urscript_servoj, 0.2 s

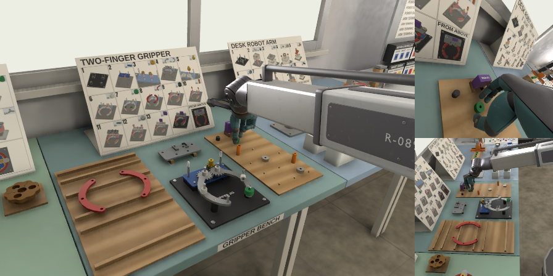R joints 7 77 225 -29 -50 53, 820 -157 21, 0 0 -100, 69 -72 0, 32, tips 15 24 122, 24 71 123, 6 71 122, -9 31 79, -18 32 70. Torso joints 637. Base. Camera 83 401 510, 75 -45 -48, -49 -87 5
servoj([0.1283, 1.3420, 0.225, -0.5091, -0.8766, 0.9173])
rq_move(167)
set_thumb([0.015, 0.024, 0.122])
set_index([0.024, 0.071, 0.123])
set_middle([0.006, 0.071, 0.122])
set_ring([-0.009, 0.031, 0.079])
set_little([-0.018, 0.032, 0.070])
set_torso([0.637])
set_base([0.000, 0.000, 0.0000])

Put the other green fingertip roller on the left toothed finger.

servoj([0.1278, 1.3349, 0.226, -0.5125, -0.8705, 0.9222])
rq_move(166)
set_ring([-0.009, 0.031, 0.078])
set_little([-0.018, 0.033, 0.071])
